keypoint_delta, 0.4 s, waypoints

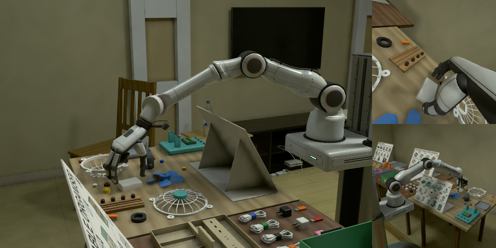R -231 582 1418, -1 100 0, -85 -1 -52, 95, tips 21 8 176, 33 125 178, 9 124 178, -14 57 94, -31 55 84. Base. Camera 631, 0 26 97, 100 1 0

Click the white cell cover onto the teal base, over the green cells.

R501519497496501498504501502t500499500i500500500m500500500r499500500l501500500 B500500500
